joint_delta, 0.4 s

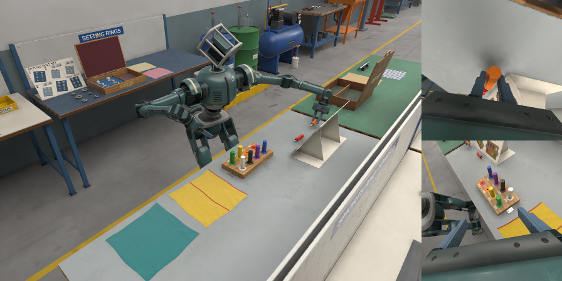R joints 75 86 -59 104 132 -83 -58, 393 -321 1099, 11 70 -71, 98 -17 -2, 110. L joints 51 70 -57 38 118 -92 66, 403 586 860, 14 -56 -81, 97 26 -2, 27. Torso joints 387. Base. Camera 1521 -1003 1889, -71 45 -54, 55 84 -3

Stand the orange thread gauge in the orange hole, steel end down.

R500500500500500500499500 L456614523741542569581473 B500500500
